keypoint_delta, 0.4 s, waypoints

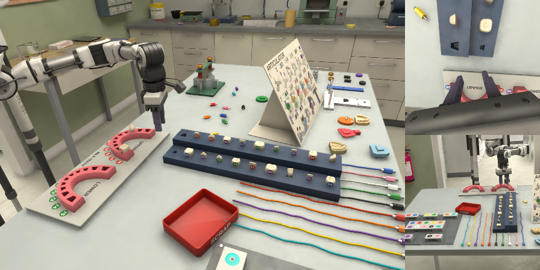R -159 421 779, -1 100 1, -8 1 -100, 42. Base. Camera 531, -3 52 86, 100 5 0

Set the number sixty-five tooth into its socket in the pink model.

R590537437520499495482499505
